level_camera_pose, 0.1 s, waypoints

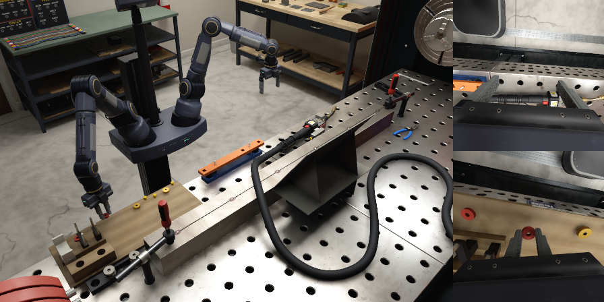R -517 1070 1048, 14 99 -10, 57 1 82, 24. L 210 889 1779, 0 100 0, 77 0 64, 110. Base. Camera 1988, -1 59 81, 100 2 0
R371768512514599490557501582024 L553722695500600500577500564110 B500500500

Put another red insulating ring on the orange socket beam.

R381765519514598490557500582000 B500499500
